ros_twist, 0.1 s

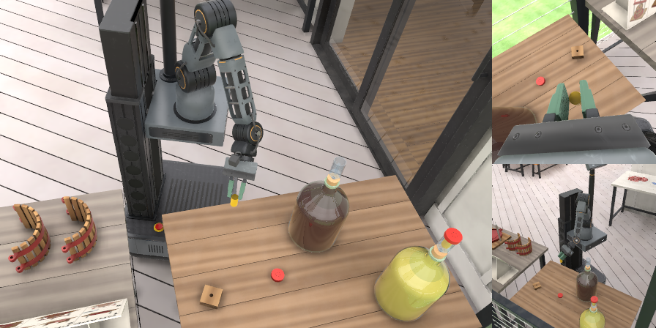R 242 -426 948, -8 -79 -60, -100 9 1, 21. Base. Camera 231 -1204 2057, 2 63 -78, 99 7 9

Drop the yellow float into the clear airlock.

twist: {linear: {x: 0.177, y: 0.033, z: 0.149}, angular: {x: -0.02, y: 0.05, z: 0.27}}
gripper: {position: 0.018}
cmd_vel: {linear: {x: 0.000, y: 0.000}, angular: {z: 0.00}}
